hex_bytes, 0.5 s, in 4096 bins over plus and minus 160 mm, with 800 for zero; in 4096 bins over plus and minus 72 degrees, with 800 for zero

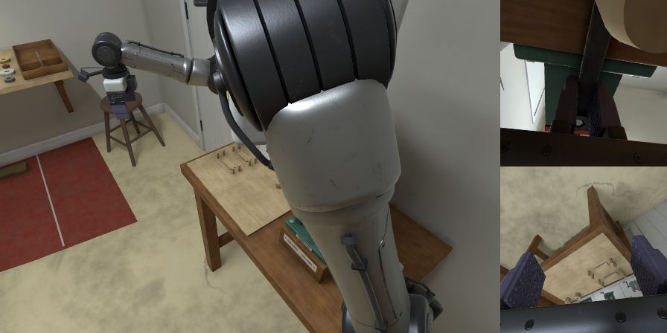R -383 479 805, 0 100 0, -11 0 99, 94. L 263 660 410, -59 0 81, -81 -1 -59, 16. Base. Camera 767, 0 67 74, 100 0 0

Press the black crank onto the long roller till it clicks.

8008008008008008000008017FA8D0800800800FFF7FE803800
